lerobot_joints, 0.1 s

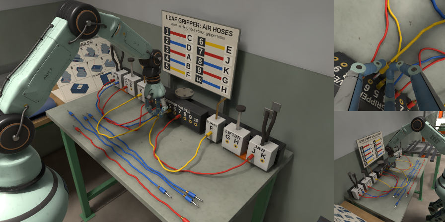R joints -1 35 90 -12 50 -87, 536 -28 88, -2 -16 -99, -10 98 -15, 6, tips 0 -17 146, 5 6 144, -6 6 143. Torso joints 290. Base. Camera -135 -771 752, 59 60 -54, 71 -70 0
{"j1.pos": -1.1, "j2.pos": 35.3, "j3.pos": 89.8, "j4.pos": -11.8, "j5.pos": 50.0, "j6.pos": -86.7, "grip.pos": 4, "thumb_x.pos": 0.0, "thumb_y.pos": -16.5, "thumb_z.pos": 146.0, "index_x.pos": 5.0, "index_y.pos": 5.8, "index_z.pos": 144.0, "middle_x.pos": -6.1, "middle_y.pos": 5.6, "middle_z.pos": 142.9, "t1.pos": 290.3, "forward.pos": 0.0, "left.pos": 0.0, "turn_left.pos": 0.0}

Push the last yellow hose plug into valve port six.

{"j1.pos": -1.2, "j2.pos": 40.8, "j3.pos": 83.7, "j4.pos": -12.4, "j5.pos": 49.8, "j6.pos": -89.2, "grip.pos": 4, "thumb_x.pos": 0.0, "thumb_y.pos": 3.1, "thumb_z.pos": 135.1, "index_x.pos": -14.5, "index_y.pos": -8.2, "index_z.pos": 127.4, "middle_x.pos": 10.8, "middle_y.pos": -6.4, "middle_z.pos": 129.0, "t1.pos": 290.4, "forward.pos": 0.3, "left.pos": 0.0, "turn_left.pos": 0.0}
